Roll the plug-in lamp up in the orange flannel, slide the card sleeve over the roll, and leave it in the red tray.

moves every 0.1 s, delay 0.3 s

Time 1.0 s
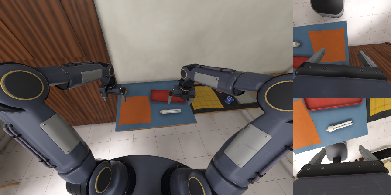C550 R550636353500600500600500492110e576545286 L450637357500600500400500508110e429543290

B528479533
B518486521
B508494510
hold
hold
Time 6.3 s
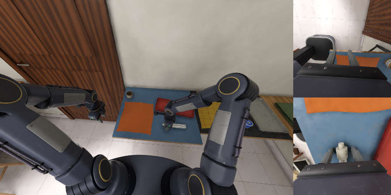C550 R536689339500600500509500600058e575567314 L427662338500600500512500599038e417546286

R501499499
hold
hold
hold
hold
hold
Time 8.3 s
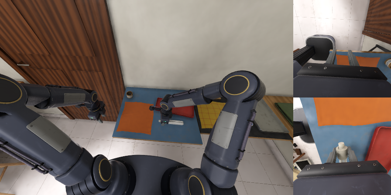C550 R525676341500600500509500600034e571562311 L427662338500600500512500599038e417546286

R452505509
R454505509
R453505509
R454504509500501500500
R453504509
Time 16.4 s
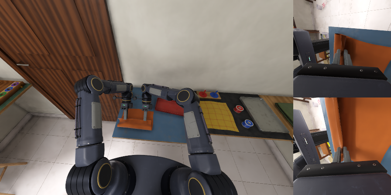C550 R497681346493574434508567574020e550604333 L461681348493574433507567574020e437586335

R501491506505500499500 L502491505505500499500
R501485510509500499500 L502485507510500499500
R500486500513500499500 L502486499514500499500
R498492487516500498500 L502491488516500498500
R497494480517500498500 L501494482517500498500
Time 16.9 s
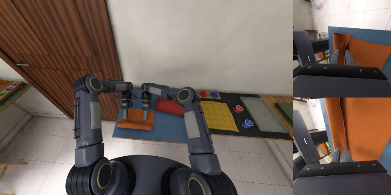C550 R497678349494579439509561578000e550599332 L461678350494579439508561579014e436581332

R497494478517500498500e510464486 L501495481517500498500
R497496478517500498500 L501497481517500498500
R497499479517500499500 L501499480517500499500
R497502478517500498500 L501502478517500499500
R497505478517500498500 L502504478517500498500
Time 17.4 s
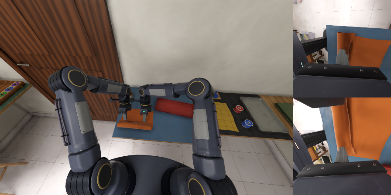C550 R495675338497595469510531594000e555580325 L462675341497595470510531595000e431563319

R496507478518500498500 L502506479517500498500
R497507479516500499500 L502507480516500498500
R498504487510500499500 L502504486510500498500
R500501495 L502501494
hold
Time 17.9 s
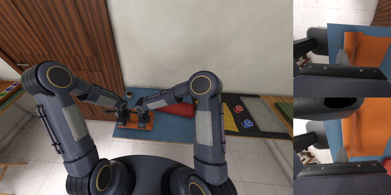C550 R494678329500600497511503599000e547564315 L462678332499600497510503599000e433551307

hold
hold
hold
R500510497 L500510497
R500521497 L500520496
R501524502 L501523500
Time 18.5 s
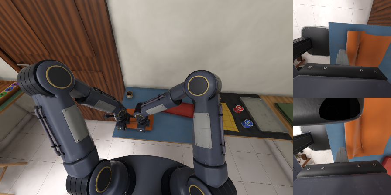C550 R493678327500600500511500599000e545563314 L463678330500600500510500599000e434551306

R502519508 L501519508
R503505514 L502505514
R503491518 L503490517
R502485519 L503484518
R502488519 L502486518
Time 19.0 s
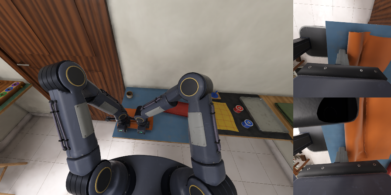C550 R494688329501600500511500599000e542569318 L463688332500600500510500599000e438556315

R503492521 L502489519
R503494522 L503491520
R503497521 L503495521
R503499521 L503498521
R503499523 L503499522
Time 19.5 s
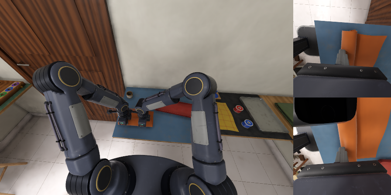C550 R495682341500600500511500599000e547570319 L464681343500600500510500599000e434556313

R503498521 L503498520
R501489511 L502492512
R500482498 L500487500
R498486477e505488492 L498491480
R497499462e500489492 L497500464
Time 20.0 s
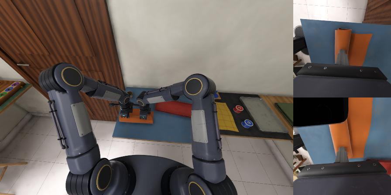C550 R496681352501600500511500599000e549573321 L465680354500600500510500599000e433559316

R497514469e493497498 L498513470
R498524485e490508505 L498523485
R501526499e492514509 L500526499
R502520507 L502521507
R502504514 L502504514
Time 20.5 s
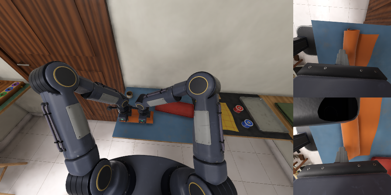C550 R495681341500600501511499599000e547570320 L464681344500600500510500599000e434557315

R503491518 L502490517
R503486519 L502485518
R502488520 L503486518
R502491521 L503488520
R503495521 L503492520
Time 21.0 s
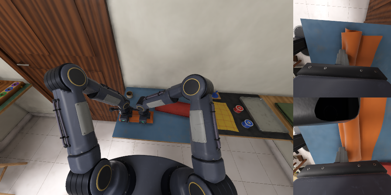C550 R496685347501600500511500599000e548574322 L465685349500600500510500599000e434561318

R503497521 L502495520
R503499522 L503497521
R503500522 L503499522
R503500520 L502499521
R502500512 L501499512
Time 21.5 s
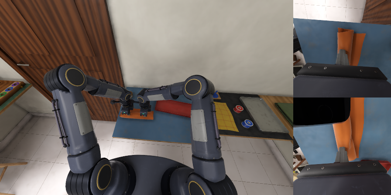C550 R497682360501600500511500599000e549578324 L466680362500600500510500599000e434563320

R501499504
hold
hold
L501500499
hold
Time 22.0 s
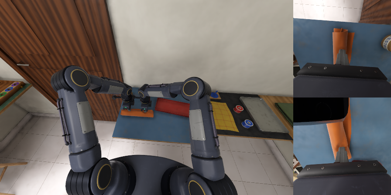C550 R498682366500600500511500599000e549580325 L466680368500600500510500599000e434566322

L501500499
L502500499
hold
hold
hold
R500490498 L500493499
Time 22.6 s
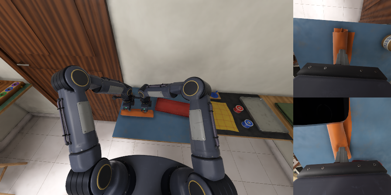C550 R498682366501600500511500599000e549580325 L467680368500600500510500599000e434566322

R500481494 L500487496
R498486477 L498490477
R496499462 L496500461
R497513467 L497513466
R499523483 L499523483
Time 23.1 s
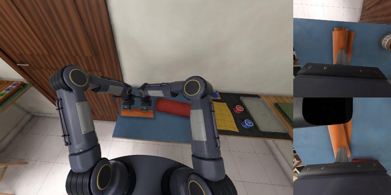C550 R497677362500600500511500599000e550576323 L466677364500600500510500599000e433562319

R501527499 L500526498
R501521508 L501521507
R502505514 L502505514
R503491518 L503490518
R503486520 L503484519
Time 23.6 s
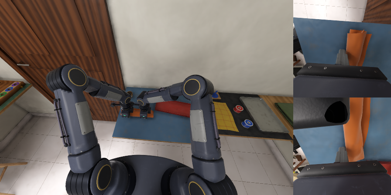C550 R496687354501600500511500599000e547578324 L466687356500600500510500599000e435565322

R503488520 L502485519
R503491520e505510505 L502489520
R503494521e504512506 L503492521
R503497522e500513506 L503495521
R502497520e498512505 L503496520
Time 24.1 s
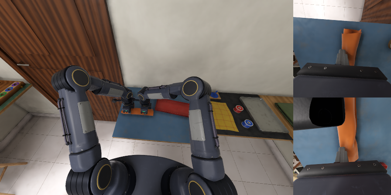C550 R497683365500600500511500599000e549581326 L467682366500600500510500599000e434566323

R502490512e499503501 L502492512
R501482501e501493497 L500487501
R498486483e503485493 L499490484
R497498470 L498500472
R498513474 L498514476
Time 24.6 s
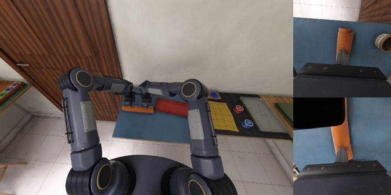C550 R498679374501600500511500599000e550583326 L468679375500600500510500599000e435568324

R499524486 L499524486
R500526499 L500525499
R501520507 L501520507
R502505513 L502505513
R503492516 L502491516
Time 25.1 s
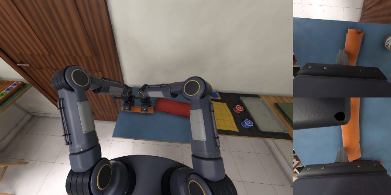C550 R497684365501600500511500599000e549582326 L467684366500600500510500599000e435568325

R503487517500500501500 L502486516
R503489517 L502487516
R502491518 L503489517
R502493518 L503491517
R503495518 L502493518
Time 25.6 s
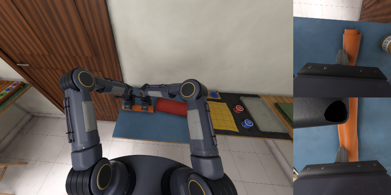C550 R498684373500600500511500599000e549586328 L467684374500600500510500599000e436571327

R503498518 L502496519
R502499519 L503498519
R502499518 L503499518
R502493510 L502500511
R500487501500500500540
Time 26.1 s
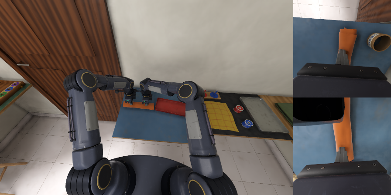C550 R499682383500600500511500599000e547591330 L468680384500600500510500599000e437575330

R495487498501500500540
R491493498501500500540 L500500498
R494498499500500500540
R498499499500500500540
R500499499500500500540
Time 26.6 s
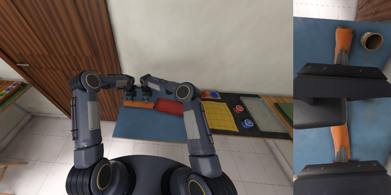C550 R498677387500600500511500599012e544591330 L469680388500600500510500599000e438577331

R500499499500500500533
hold
hold
hold
R500510498500499500500
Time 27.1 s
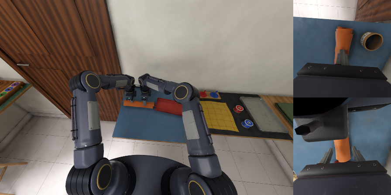C550 R497677387500600500511500599074e544591330 L469680388500600500510500599000e438577331

R500521498
R499525498500499500500
R499522497
R500513498
hold
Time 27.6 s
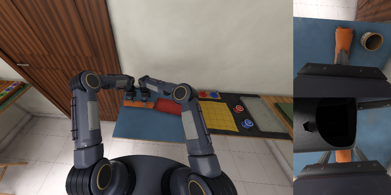C550 R497685386500600500510500600074e543595331 L469680388500600500510500599000e438577331

hold
R500499499501499500460
R500499499500499500460
R500499499500500500460
R500499499500500500460
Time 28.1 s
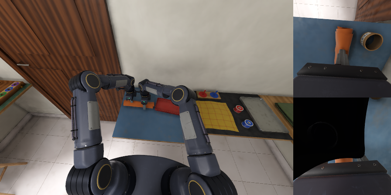C550 R496688386500600500509500600074e542597331 L469680388500600500510500599000e438577331

R501499499500500500469
hold
hold
hold
hold
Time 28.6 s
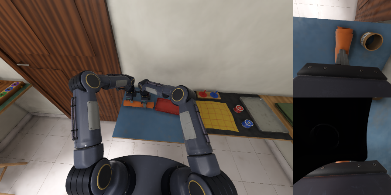C550 R496688386500600500509500600032e542597331 L469680388500600500510500599000e438577331

hold
L489485500
R501498498 L479472502500501501540
R505487494496500501500 L476470504502503502540
R510475490492500501500 L480478504504506504540
R514470487491501501500 L483482506506509506540
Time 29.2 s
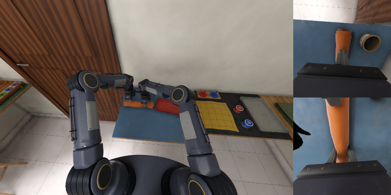C550 R497688386500600500509500600032e542597331 L464674389500600500511500599000e435574328

R517472485490500501500 L486486507507512508540
R522476482488500501500 L488489507508514509540
R528479479487500501500e524497500 L488490508508514509540
R534485476486500502500e528499500 L490491508508513508540
R539489474485501502500 L491492508509514508527
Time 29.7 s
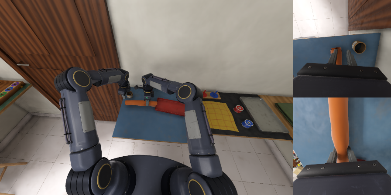C550 R505675379499598482509518598032e550591330 L455666393489599512530491595043e434567323

R542490473484501502500 L493494507509514509500
R542490473484500501500 L496495506508513509500
R542490472484500501500 L499497506508513509500
R542490472484500502500 L500499506508514509500e505497499
R543490472484500502500 L503500506509514508500
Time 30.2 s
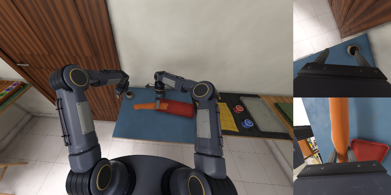C550 R525668366495590456509544589032e566589328 L450662397479593531555485582085e435563320

R543489472484500501500 L505501506509514508500
R543489472484500501500 L508503506508514509500
R538490475486500501500 L510504505508513509500
R525493484490500501500 L512506505508513509500
L513506504508514508500
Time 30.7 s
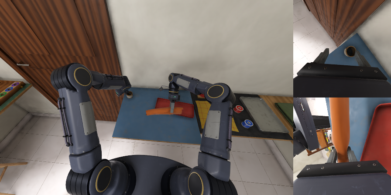C550 R548663351493573432507568573032e580589324 L452663401476583551576484562085e441561320

R500499499 L512507504509514508500
L512508504509514509500
L511510505508514509500
L509513505508514509500
L507518505509514508500
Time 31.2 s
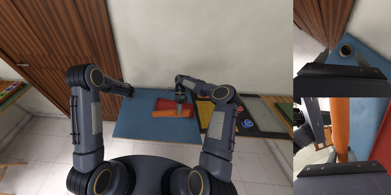C550 R554661347492567426507575566032e583590323 L459667404479570568592490539085e450563322

L505520505508513507500
L503514503505509505500
hold
hold
hold
